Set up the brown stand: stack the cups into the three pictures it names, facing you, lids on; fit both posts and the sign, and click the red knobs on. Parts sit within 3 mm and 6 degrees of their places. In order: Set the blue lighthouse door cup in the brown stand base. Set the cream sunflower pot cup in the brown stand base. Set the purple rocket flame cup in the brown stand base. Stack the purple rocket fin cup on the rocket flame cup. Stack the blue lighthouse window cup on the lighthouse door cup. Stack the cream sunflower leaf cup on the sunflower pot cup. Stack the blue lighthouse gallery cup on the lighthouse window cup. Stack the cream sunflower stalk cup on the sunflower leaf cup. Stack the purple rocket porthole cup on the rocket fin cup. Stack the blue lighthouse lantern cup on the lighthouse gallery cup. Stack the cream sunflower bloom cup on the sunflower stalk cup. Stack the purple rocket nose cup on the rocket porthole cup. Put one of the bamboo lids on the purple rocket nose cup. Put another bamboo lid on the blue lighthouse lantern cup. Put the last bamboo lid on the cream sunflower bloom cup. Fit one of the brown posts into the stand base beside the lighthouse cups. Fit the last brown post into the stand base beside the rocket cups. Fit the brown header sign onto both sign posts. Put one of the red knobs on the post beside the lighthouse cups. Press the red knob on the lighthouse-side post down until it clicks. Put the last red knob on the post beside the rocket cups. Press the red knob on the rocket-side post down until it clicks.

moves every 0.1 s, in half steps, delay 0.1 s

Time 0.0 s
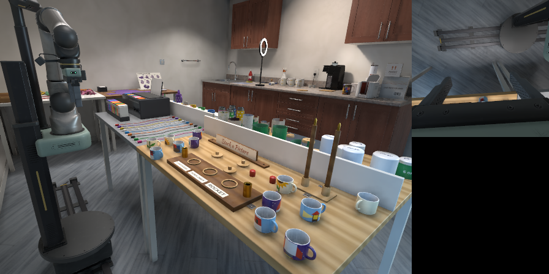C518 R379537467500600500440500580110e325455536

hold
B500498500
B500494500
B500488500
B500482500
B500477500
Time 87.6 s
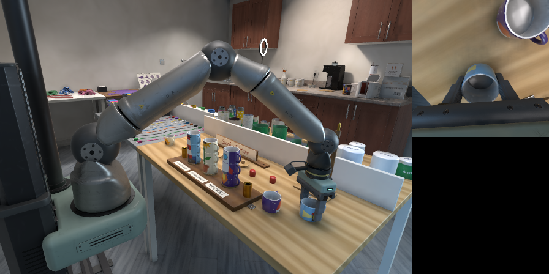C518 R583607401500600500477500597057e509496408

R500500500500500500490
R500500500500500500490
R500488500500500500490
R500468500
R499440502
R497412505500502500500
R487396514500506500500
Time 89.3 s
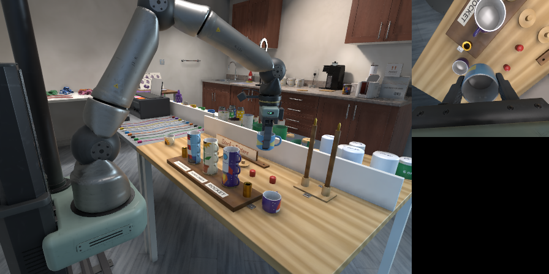C518 R550561433500600500517500599057e469465416

R411484586500530500500
R410490587500530500500
R410494587502532501500
R410500587502532501500
R409506585500530500500
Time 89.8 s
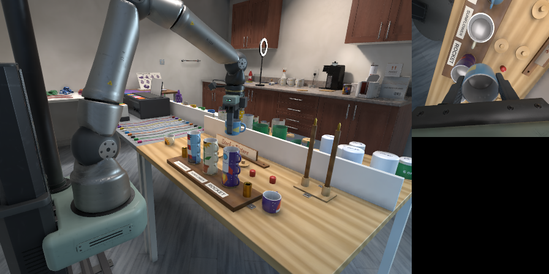C518 R525556457500600500544500590057e453460416

R410510587500530500500
R410514587502530501500
R416518581501528503500e476504531
R424518574499526502500
R439514561500522500500
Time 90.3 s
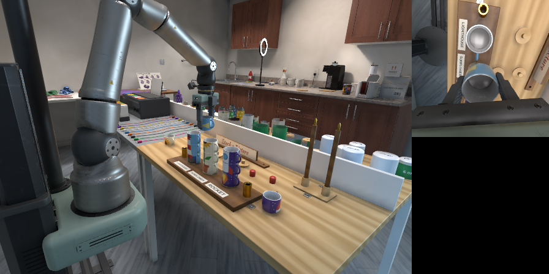C518 R500560480500600500567500574057e445459421

R457510541500516500500
R476504522502508501500
R491502509
hold
hold
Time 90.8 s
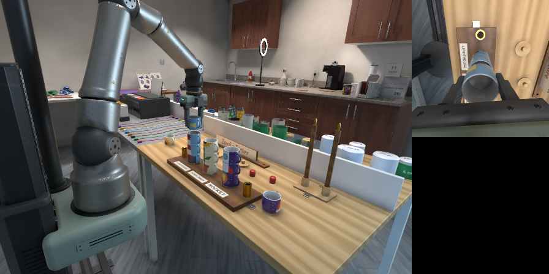C518 R490562490499600500576500565057e443460426

R500514500
R500528500
R500530500499500497500
R500522500
R500512500
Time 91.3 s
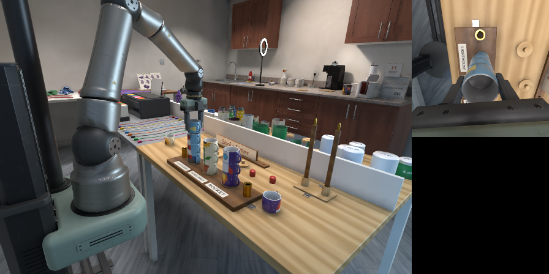C518 R490567490500600500576500565057e443462428

hold
hold
hold
R500500500500500500527
hold
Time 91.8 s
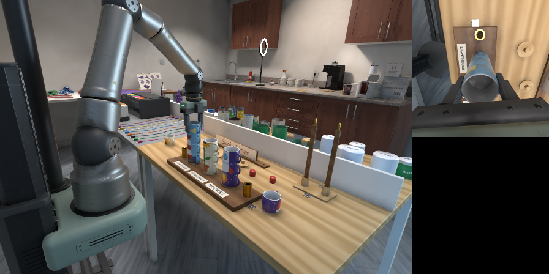C518 R490568490500600500576500565058e443462429

hold
hold
R500488500
R500466500
R489462522500498500500
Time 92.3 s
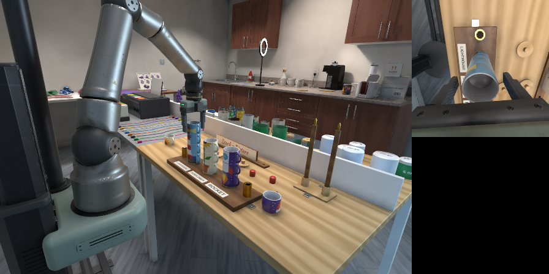C518 R490566490500600500576500565084e443462428

R468480560
R452510592500498500500
R446534605500496500500
R444546609
R442552610500496500500
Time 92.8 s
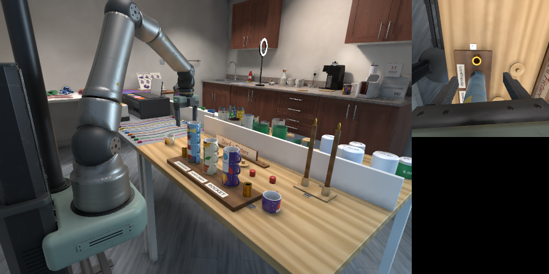C518 R479567510500600499574500567084e441466437

R442552610
R443552610502496501500
R443552610
R443552610502496501500
R445550607
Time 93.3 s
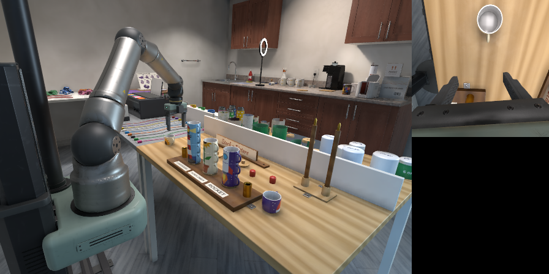C518 R462583543500600499571501570084e437488464

R450546598501498498500
R459538578501498498500
R474526554502498501500
R487514531
hold
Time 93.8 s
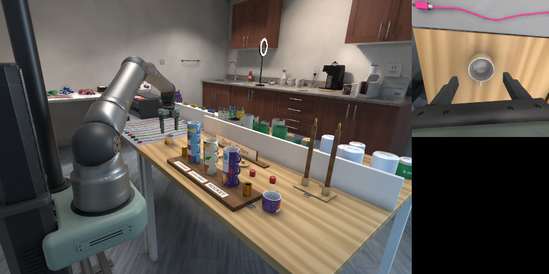C518 R452591561500600499570501571084e435505476

hold
hold
hold
R502518501
R502538501
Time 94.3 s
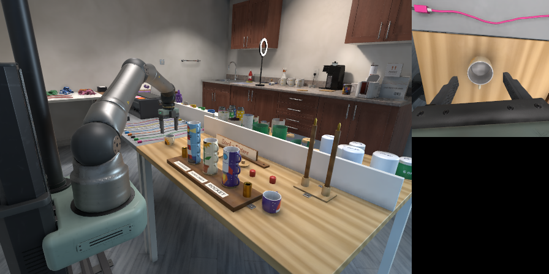C518 R452592562500600500570500571084e435507477

R500554500
R501558498
R501552498
R500538500
R500518500
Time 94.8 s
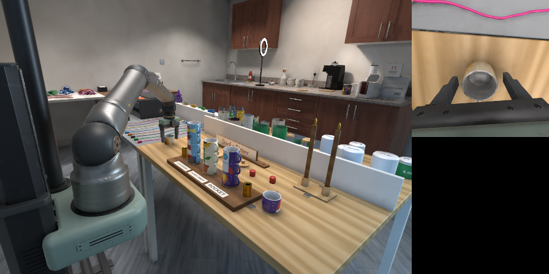C518 R452606562500600500570500571084e435512480

hold
hold
hold
R499500502501498498460
R499500502501498498460
R498500499500500500460
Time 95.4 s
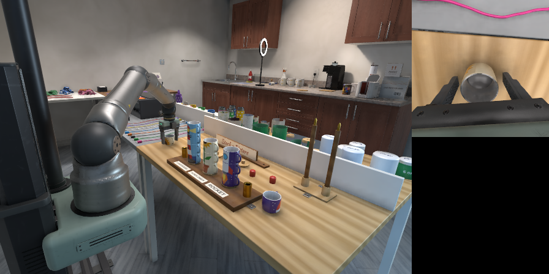C518 R452607562500600500570500572057e435513480

R501500498500500500490
R504488497500500500490
R507470495500500500490
R525452481
R552442463
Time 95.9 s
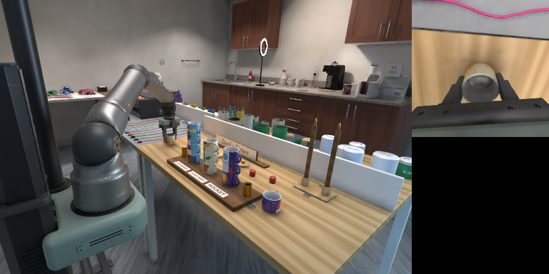C518 R453604561500600500570500572057e435511479

R575438448500502500500
R587442436
R592446431
R594448431
R594448431498502499500
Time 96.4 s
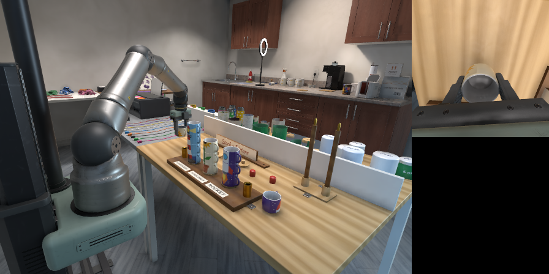C518 R473589547500600501570499571057e443494469

R594448431
R591448429499502502500
R589448423
R583448418500502500500
R576448413
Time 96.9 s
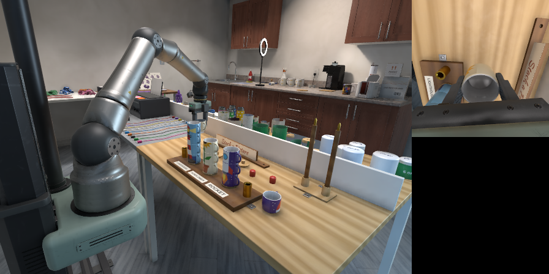C518 R498574527500600500571500570057e453482456

R566448406498502499500
R555448398
R533452392500502500500
R511458383
R488464380
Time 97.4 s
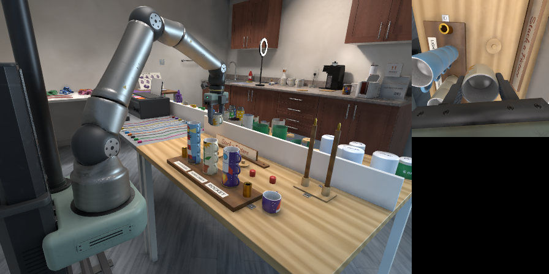C518 R515561500500600500573499569057e456470439

R472470379498502499500
R468488388
R470514403
R479532434
R490536471
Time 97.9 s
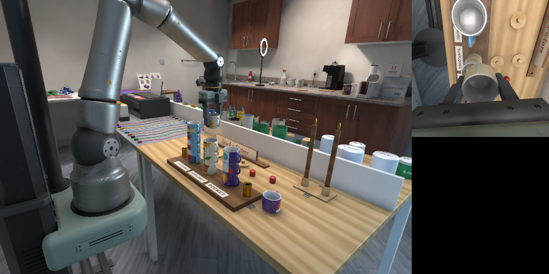C518 R509556469501600501573499568057e447458416

R497530492
hold
hold
hold
R501514503499502502500
